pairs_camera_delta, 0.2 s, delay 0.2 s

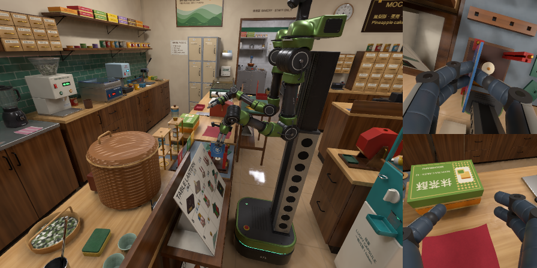R 83 -256 1667, -75 29 60, 41 -50 76, 65, tips 0 -42 145, 12 41 146, -12 41 146. L 99 62 1119, -32 87 38, 6 -39 92, 0, tips 0 11 144, 12 -2 144, -12 -6 145. Base. Camera 1611, 1 -91 -42

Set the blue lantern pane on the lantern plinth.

R: position x=+0 y=+0 z=+0 grip=+1 thumb thumb_x=+0 thumb_y=+0 thumb_z=+0 index index_x=+0 index_y=+0 index_z=+0 middle middle_x=+0 middle_y=+0 middle_z=+0 | L: position x=+0 y=+61 z=+28 rotation rx=+0.0 ry=-0.1 rz=+0.1 thumb thumb_x=+0 thumb_y=-17 thumb_z=-8 index index_x=+0 index_y=+18 index_z=-11 middle middle_x=+0 middle_y=+15 middle_z=-7 | base forward=+0 left=+0 turn_left=+0.0
